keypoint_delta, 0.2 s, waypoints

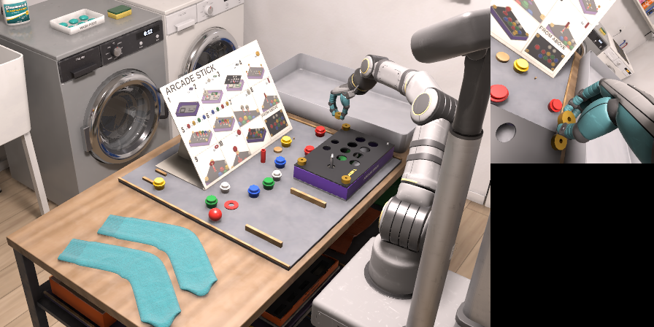R 284 904 1622, 0 100 0, -58 0 82, 17, tips 12 25 105, 18 54 105, 4 55 105. Base. Camera 1023, 0 55 83, 100 -1 0

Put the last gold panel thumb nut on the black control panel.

R559498470494500512505501483t502515495i499490497m499496499
